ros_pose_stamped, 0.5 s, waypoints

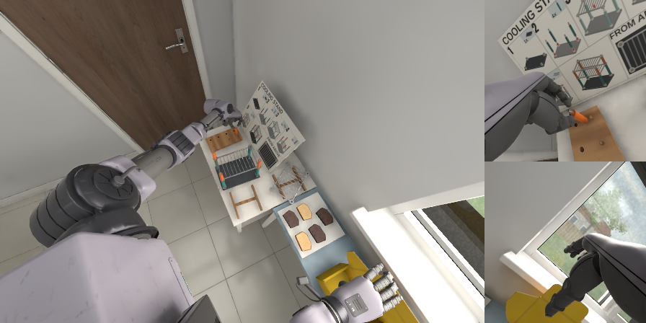R 427 -211 1128, 62 -24 -74, 75 -7 65, 96, tips 15 -12 123, 26 105 124, 5 106 125, -16 106 122, -40 102 103. L 519 589 890, -1 0 -100, -100 0 1, 7, tips 15 -30 124, 22 -62 125, 5 -43 74, -11 -40 66, -27 -38 59. Base. Head 55 65. Camera 195 50 1722, 24 35 -90, 82 -57 0
right_pose: {position: {x: 0.4267, y: -0.2111, z: 1.1283}, orientation: {x: 0.710, y: 0.606, z: 0.171, w: 0.314}}
right_gripper: {position: 0.0960}
right_thumb: {thumb_x: 0.0150, thumb_y: -0.0121, thumb_z: 0.1231}
right_index: {index_x: 0.0259, index_y: 0.1054, index_z: 0.1244}
right_middle: {middle_x: 0.0050, middle_y: 0.1063, middle_z: 0.1253}
right_ring: {ring_x: -0.0161, ring_y: 0.1062, ring_z: 0.1217}
right_little: {little_x: -0.0397, little_y: 0.1020, little_z: 0.1032}
left_pose: {position: {x: 0.5194, y: 0.5895, z: 0.8904}, orientation: {x: 0.706, y: -0.708, z: -0.001, w: 0.002}}
left_gripper: {position: 0.0075}
left_thumb: {thumb_x: 0.0149, thumb_y: -0.0302, thumb_z: 0.1242}
left_index: {index_x: 0.0218, index_y: -0.0623, index_z: 0.1255}
left_middle: {middle_x: 0.0050, middle_y: -0.0431, middle_z: 0.0737}
left_ring: {ring_x: -0.0113, ring_y: -0.0399, ring_z: 0.0658}
left_little: {little_x: -0.0270, little_y: -0.0375, little_z: 0.0592}
base: {forward: 0.0000, left: 0.0000, turn_left: 0.000}
head: {pan: 0.966, tilt: 1.127}

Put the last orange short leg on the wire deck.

right_pose: {position: {x: 0.4266, y: -0.2110, z: 1.1282}, orientation: {x: 0.710, y: 0.606, z: 0.171, w: 0.314}}
left_pose: {position: {x: 0.5193, y: 0.5892, z: 0.8876}, orientation: {x: 0.705, y: -0.709, z: -0.002, w: 0.002}}
left_gripper: {position: 0.0066}
left_thumb: {thumb_x: 0.0143, thumb_y: -0.0304, thumb_z: 0.1242}
left_index: {index_x: 0.0218, index_y: -0.0613, index_z: 0.1255}
left_middle: {middle_x: 0.0050, middle_y: -0.0437, middle_z: 0.0731}
left_ring: {ring_x: -0.0114, ring_y: -0.0398, ring_z: 0.0658}
left_little: {little_x: -0.0271, little_y: -0.0376, little_z: 0.0591}
base: {forward: 0.0002, left: 0.0001, turn_left: 0.000}
head: {pan: 0.963, tilt: 1.127}
